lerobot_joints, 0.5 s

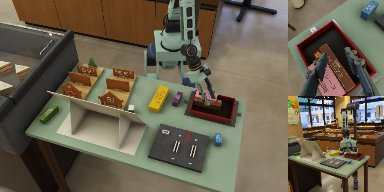R joints -4 14 2 136 -98 -22 -118, 459 148 85, 38 42 -83, 73 -68 -1, 48. Torso joints 288. Base. Camera 1454 -210 1180, -68 1 -73, 3 100 -1
{"j1.pos": -3.6, "j2.pos": 14.2, "j3.pos": 2.2, "j4.pos": 136.0, "j5.pos": -97.9, "j6.pos": -21.9, "j7.pos": -117.8, "grip.pos": 35, "t1.pos": 288.1, "forward.pos": 0.0, "left.pos": 0.0, "turn_left.pos": 0.0}

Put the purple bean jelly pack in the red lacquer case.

{"j1.pos": -6.0, "j2.pos": 9.7, "j3.pos": 1.9, "j4.pos": 140.5, "j5.pos": -92.8, "j6.pos": -9.3, "j7.pos": -103.2, "grip.pos": 35, "t1.pos": 288.1, "forward.pos": 0.0, "left.pos": 0.0, "turn_left.pos": 0.0}
